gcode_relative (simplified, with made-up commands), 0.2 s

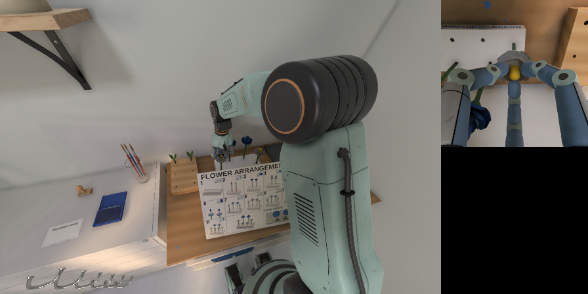R 487 54 971, 1 1 -100, 55 83 1, 19, tips 0 -18 146, 15 9 146, -15 9 146. Base. Camera 50 187 1509, 66 -20 -72, -28 -96 0

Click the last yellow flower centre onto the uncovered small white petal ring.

G91 G1 X0.0 Y0.0 Z4.7 A0.0 B0.0 C0.0 S20.0
